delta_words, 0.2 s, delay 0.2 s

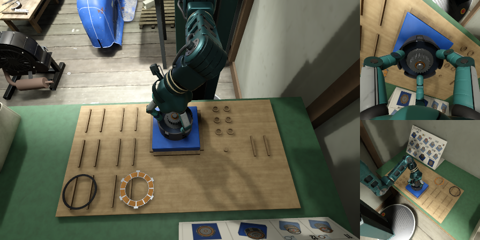R -22 514 281, 2 100 1, 100 -2 3, 77, tips 0 -45 152, 41 24 153, -41 24 152. Base. Camera 1450, -1 89 46, 100 1 0

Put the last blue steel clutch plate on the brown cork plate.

R down 4 close 15t500516496i478487494m522487494 B500500500
